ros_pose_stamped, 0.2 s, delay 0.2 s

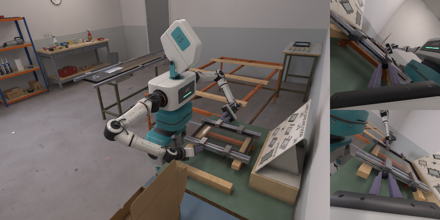R 334 -193 100, 16 91 -39, 92 1 40, 23. L 331 174 94, 1 -100 0, -64 0 77, 23. Base. Camera 772 -1075 880, -53 71 -47, 81 58 -5
right_pose: {position: {x: 0.3335, y: -0.1925, z: 0.1001}, orientation: {x: -0.501, y: -0.666, z: -0.491, w: 0.253}}
right_gripper: {position: 0.0228}
left_pose: {position: {x: 0.3313, y: 0.1739, z: 0.0942}, orientation: {x: 0.665, y: -0.237, z: 0.243, w: 0.665}}
left_gripper: {position: 0.0228}
base: {forward: 0.0000, left: 0.0000, turn_left: 0.000}

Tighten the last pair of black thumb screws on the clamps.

right_pose: {position: {x: 0.3366, y: -0.1925, z: 0.0980}, orientation: {x: -0.660, y: -0.505, z: -0.245, w: 0.499}}
right_gripper: {position: 0.0169}
left_pose: {position: {x: 0.3324, y: 0.1739, z: 0.0939}, orientation: {x: 0.513, y: -0.488, z: 0.491, w: 0.507}}
left_gripper: {position: 0.0169}
